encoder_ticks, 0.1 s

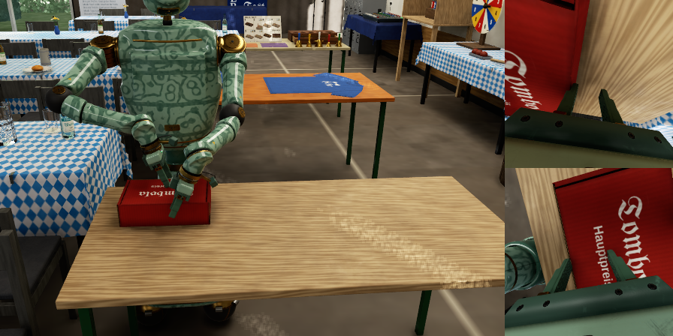R joints 74 26 -103 105 86 -64 12, 372 -8 879, -1 34 -94, 100 -1 -1, 66. L joints 53 1 -39 46 78 -92 -40, 560 23 855, 0 -42 -91, 100 -1 0, 39. Torso joints 392. Base. Camera 1895 154 1582, -91 8 -40, 9 100 0
2887,2338,878,3239,3021,1317,2179,66,2651,2055,1602,2575,2940,1006,1598,39,392,0,0,2048

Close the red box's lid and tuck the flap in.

2885,2332,881,3214,3059,1321,2149,65,2649,2055,1604,2576,2945,1002,1601,40,392,0,0,2048
